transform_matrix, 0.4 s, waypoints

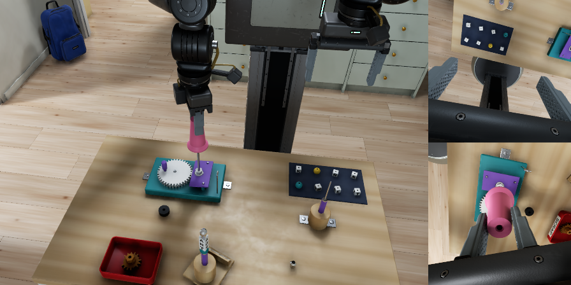R 461 -207 992, 0 0 -100, 92 39 0, 31. L 450 84 1140, 0 0 -100, 0 -100 0, 110. Base. Camera 1091 -86 1554, -71 -9 -70, -12 99 0
right matrix: -0.386 0.922 -0.001 0.461 0.922 0.386 -0.003 -0.207 -0.002 -0.002 -1.000 0.992; gripper: 0.031
left matrix: 1.000 0.000 -0.001 0.450 0.000 -1.000 0.000 0.084 -0.001 0.000 -1.000 1.140; gripper: 0.110
base: 0.000 0.000 0.000

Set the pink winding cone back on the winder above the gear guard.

right matrix: -0.386 0.922 -0.001 0.461 0.922 0.386 -0.002 -0.207 -0.002 -0.002 -1.000 0.956; gripper: 0.025
